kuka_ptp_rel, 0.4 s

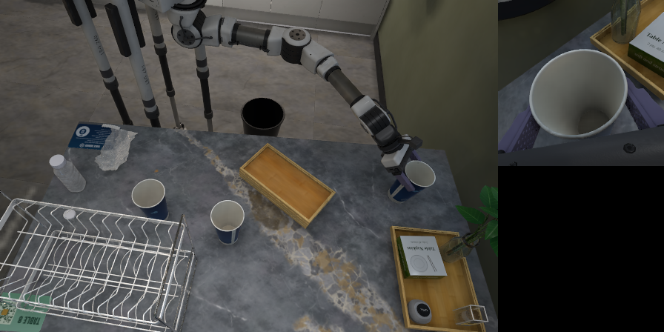R joints -29 91 95 53 120 41 -43, 1094 43 879, 81 5 -59, 5 -100 -1, 83. Torso joints 547. Base. Camera 978 -682 1704, -30 45 -84, 80 60 4

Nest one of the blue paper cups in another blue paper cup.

PTP_REL {A1 -2.36, A2 2.43, A3 -1.20, A4 5.35, A5 -1.01, A6 2.10, A7 -0.10}
GRIP(80.3)
